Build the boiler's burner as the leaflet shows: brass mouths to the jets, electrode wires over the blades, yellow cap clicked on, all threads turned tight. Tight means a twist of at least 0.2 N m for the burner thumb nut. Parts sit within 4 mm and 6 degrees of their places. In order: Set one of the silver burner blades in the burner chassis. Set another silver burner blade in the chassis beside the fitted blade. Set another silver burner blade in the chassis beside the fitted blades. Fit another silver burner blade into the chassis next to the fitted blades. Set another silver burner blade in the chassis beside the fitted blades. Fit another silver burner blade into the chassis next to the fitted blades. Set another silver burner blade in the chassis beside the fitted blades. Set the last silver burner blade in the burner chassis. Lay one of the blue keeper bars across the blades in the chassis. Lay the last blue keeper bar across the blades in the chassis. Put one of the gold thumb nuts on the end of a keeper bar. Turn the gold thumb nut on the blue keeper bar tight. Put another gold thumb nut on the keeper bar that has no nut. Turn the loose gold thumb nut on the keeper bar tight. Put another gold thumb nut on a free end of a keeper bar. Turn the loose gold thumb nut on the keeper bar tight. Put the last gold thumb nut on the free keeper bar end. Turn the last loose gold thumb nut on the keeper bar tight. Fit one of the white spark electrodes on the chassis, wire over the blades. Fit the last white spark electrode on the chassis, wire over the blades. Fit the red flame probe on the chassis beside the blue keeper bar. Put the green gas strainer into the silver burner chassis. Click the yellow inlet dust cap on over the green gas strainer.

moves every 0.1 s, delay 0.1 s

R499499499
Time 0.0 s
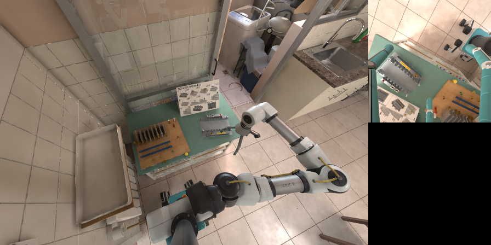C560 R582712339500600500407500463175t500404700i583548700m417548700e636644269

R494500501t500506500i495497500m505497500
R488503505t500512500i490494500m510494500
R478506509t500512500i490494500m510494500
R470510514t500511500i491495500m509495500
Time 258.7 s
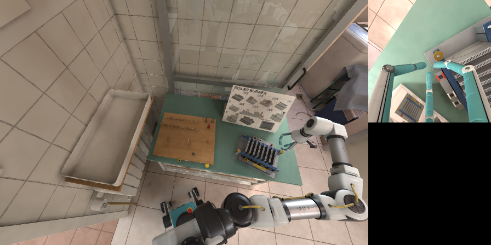C560 R668726334500600500400500498019t500485700i514508700m486507699e643649246

hold
Rt500497500i503502500m497502500
hold
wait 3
R498498491500485500500
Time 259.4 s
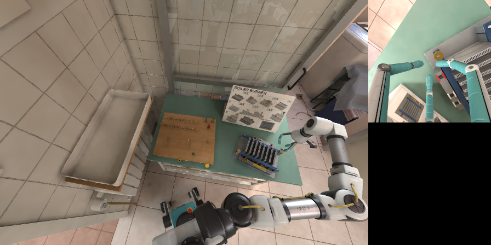C560 R668726334500600500400500498033t500477700i520511700m480511700e643649246

R496498483500470500500e501502489
R495498476500458500500e501502483
R495500476500457500500e500502481
R496509483500469500500e500503490
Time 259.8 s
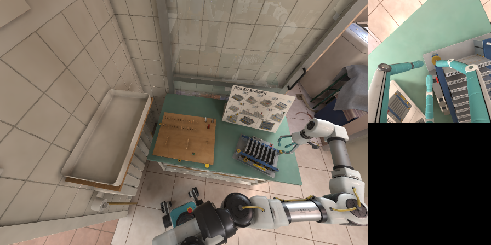C560 R667726329500600500407500464033t500477700i520511700m480511700e643649240

R497517491e500504497
R499516496e501505505
R499509499
R499502499
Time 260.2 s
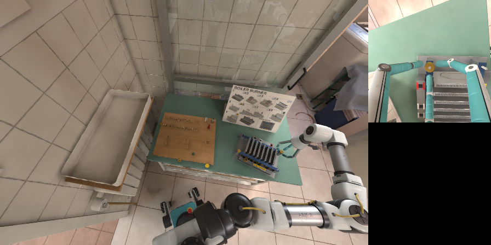C560 R667730325500600500416500446033t500477700i520511700m480511700e643649238

hold
hold
Rt500503500i497498500m503499500
Rt500505500i495497500m505498500
Rt500505500
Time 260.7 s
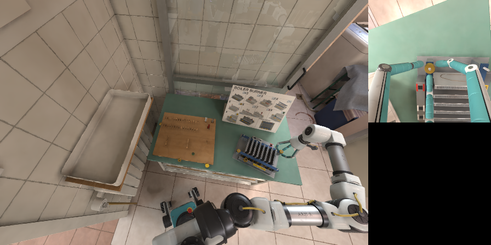C560 R667732326500600500416500446030t500479700i518511700m482511700e643650238

Rt500505500i496497500m504497500
Rt500504499i494497498m505497498
Rt500511496i485491494m514492494
Rt500516494i479488491m520489492
Rt500514495i481489492m518490493
R499498499500501500500i482488492m518490493
R499498499500505500500
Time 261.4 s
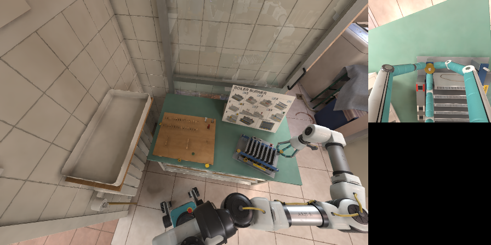C560 R667732326500600500416500446019t500484699i514509699m486508699e643650238

R499499499500510500500i482488492m519490492
R499500499500515500500
R499501499500516500500
R499500499500517500500t500514495i479489492m518488493
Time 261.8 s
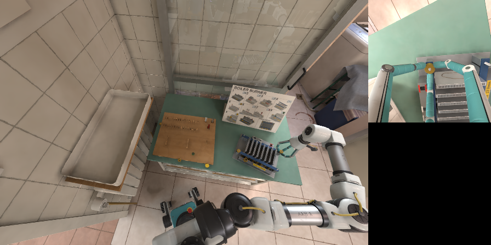C560 R667732326500600500410500457019t500484699i515507699m487509698e643649239

R499500498500516500500t500516494i477489490m519487492
R499500498500511500500t500519493i472488488m522484490
Rt500521492i468487486m524481488
Rt500524490i465487484m526479486
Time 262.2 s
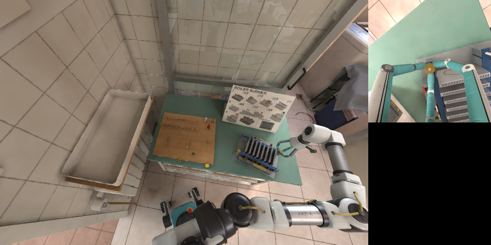C560 R667732326500600500404500472019t500485698i515505699m489510698e643649239

Rm526478486
hold
R499499498500501500500t500525490i463486482m528476484
R499499498500505500500t500526490i461486482m529475484e500505503
R499499498500509500500m529474483
R499499498500512500500t500527489i460487481
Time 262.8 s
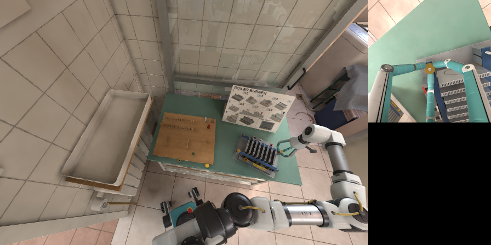C560 R667732326500600500403500474018t500485698i515505699m489510698e643649239

R499499498500512500500
R499499498500509500500t500526490i460488482m528473484
hold
Ri460489482m527472484
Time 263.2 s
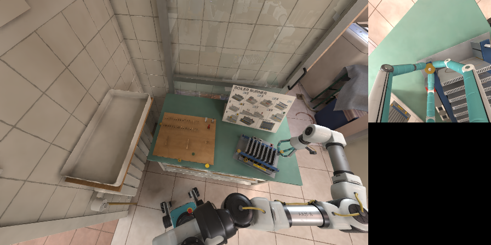C560 R667732325500600500401500486018t500485698i515505699m489510698e643649238

hold
Ri460491482m526471484
R499499498500501500500
R499499498500504500500
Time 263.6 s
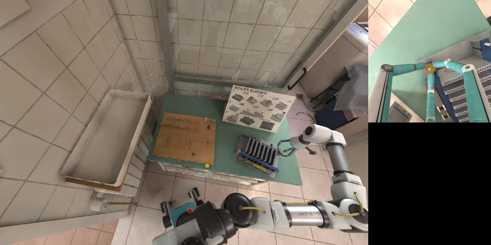C560 R667732325500600500401500488018t500485698i515506699m489510698e643649238

R499499498500507500500t501525490i459491482m525470484
R499499498500509500500
R499499498500509500500
Rt501526490i459492482m526470483
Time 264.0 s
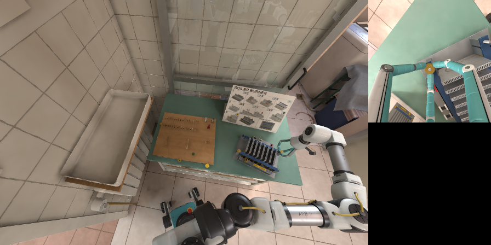C560 R667732325500600500400500493018t500485698i514506699m488509698e643648238

hold
hold
Rt501526490i458492481m526469483
hold
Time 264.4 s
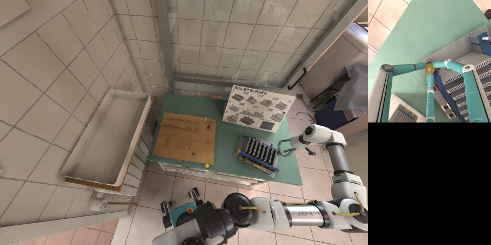C560 R667732325500600500400500498018t500485698i514506699m488510698e643648238

R499499498500502500500t501526490i458493481m525468483
R499499499500504500500
R499499499500507500500
R499499499501509500500
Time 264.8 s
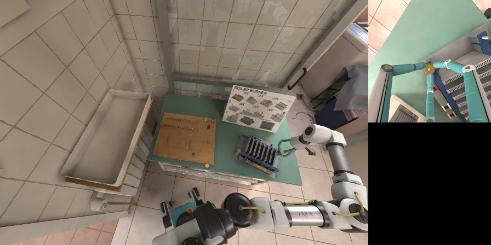C560 R667732325500600499400500500018t500485698i514507698m488509698e643648239

R499499499501509500500
R499499498500507500500
hold
Rt501526490i457493481m525467482
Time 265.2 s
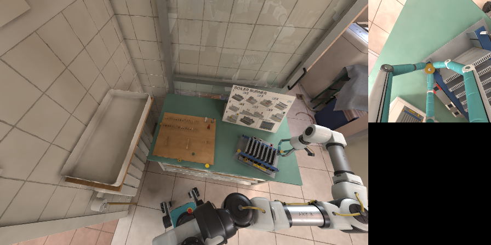C560 R667732325500600500400500508018t500485698i514507698m488509698e643648238

hold
hold
Rt501513495i479494492m515486493
Rt500501500i500499500m501500500
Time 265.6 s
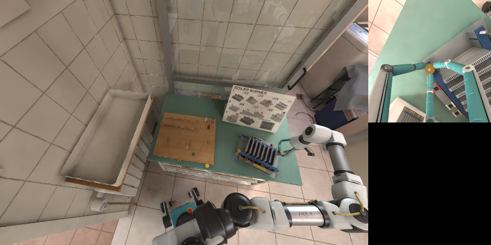C560 R667732325500600500400500508018t500485698i514507699m488509698e643648239

Rt500499500i501500500m499500500
Rt500499500i501502500m498500500
Rt500499500i501502500m498500500
Rt500498500i502502500m498500500
Rt500494500i505504500m494501500
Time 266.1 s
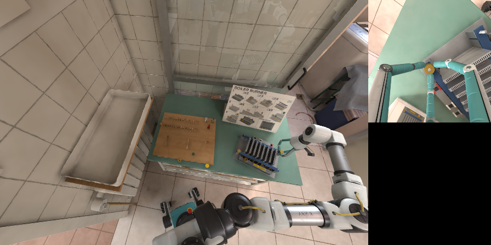C560 R667732325500600499400500509023t500482698i516508699m486511698e643648239

Rt500493501m492502501
R499499500t500496501m491502502
Ri501501501m492502502e501507504
R499494500
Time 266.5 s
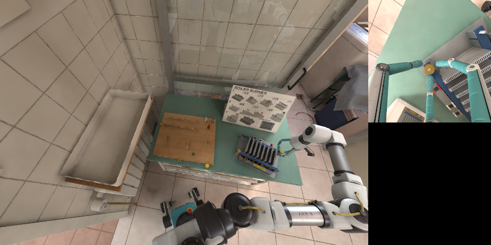C560 R667732325500600500400500510035t500475699i521511699m480512699e643648239

R499484499m501500500
R499475498i500501500m503499500
R499470498
R499474499
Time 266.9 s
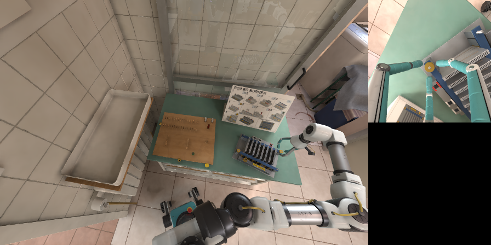C560 R666729326500600500400500510038t500476699i521512700m476513700e643649239

R499484499
hold
hold
hold
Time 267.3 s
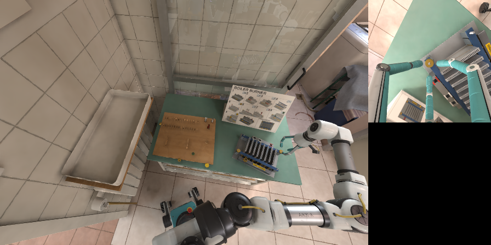C560 R666723326500600500400500510037t500476699i521513700m478512700e643647239

Rt500516499i504502500m497502500
Rt500525492
Rt500525491
Rt500524489
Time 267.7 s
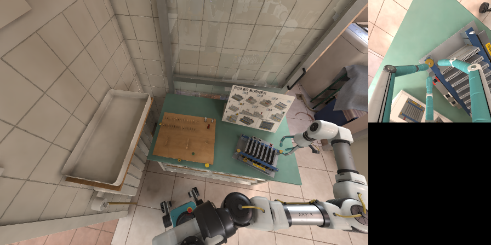C560 R666723326500600499400500510028t500496694i525514700m475514700e643647239

Rt500523488
Rt500522486
Rt500521485
Rt500519484
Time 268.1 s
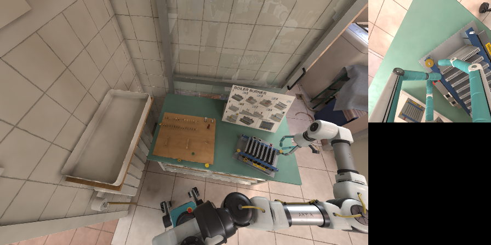C560 R666723326500600499400500510043t500525678i525515700m475514700e643647239

Rt500517484
Rt500515486
Rt500512490
Rt500508494
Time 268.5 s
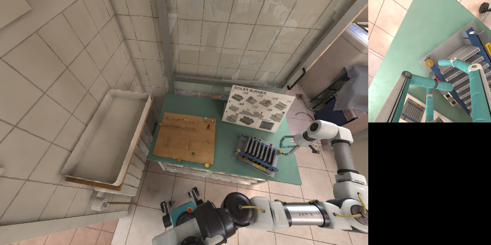C560 R666723326500600499400500510058t500548658i525515700m475514700e643647239

hold
R498497499t500501499
R493490498501499500500
R485483497501497499500
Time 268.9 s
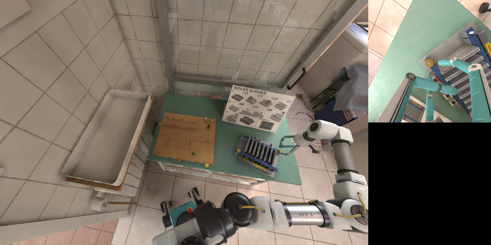C560 R666722326500600500400500510062t500554654i525515700m475514700e643647239

R467481495501494499500e499499491
R450484494502491499500e499500488
R436490493502489500500e499502486
R429494492502487500500e499501488
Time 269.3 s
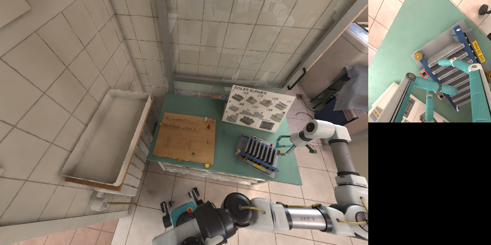C560 R655717324501600501400501502062t500554654i525515700m475514700e643646235

R427497491502486500500e499502491
R426499491502484500500e499501496
R427499491503483500500e500503499
R428499491503482500500e500503505
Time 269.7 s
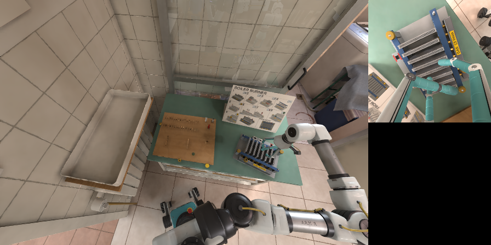C560 R630716322502600504401502485062t500554654i525515700m475514700e643646230

R428499492503482499500e502504509
R428499492503481499500e501503517
R428499492503481499500e502503521
R429498491503480499500e501504528
